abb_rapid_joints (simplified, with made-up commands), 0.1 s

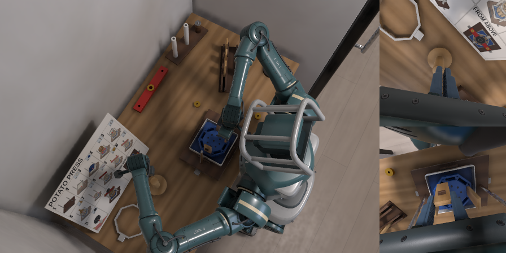R joints 122 22 -95 133 -62 77 105, 237 -42 177, 0 -1 -100, -2 100 -1, 31. L joints 127 53 -125 106 -70 81 75, 440 273 151, -1 1 -100, 51 -86 -1, 5. Torso joints 338. Base. Camera 97 436 1607, 19 -28 -94, -87 -50 -3
T_ROB_R: MoveAbsJ [122.3,22.1,-95.0,132.7,-62.0,76.6,104.8], v10, fine, tool0;
T_ROB_R: g_MoveTo 30.9;
T_ROB_L: MoveAbsJ [126.9,52.7,-125.5,105.9,-70.3,80.9,75.2], v10, fine, tool0;
T_ROB_L: g_MoveTo 4.6;
Set_torso [338.3];
Set_base [0.0,0.0,0.0];

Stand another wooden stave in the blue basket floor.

T_ROB_R: MoveAbsJ [121.0,17.2,-96.1,131.0,-64.4,73.7,108.7], v200, fine, tool0;
T_ROB_R: g_MoveTo 26.2;
T_ROB_L: g_MoveTo 7.3;
Set_base [-0.1,0.0,0.0];
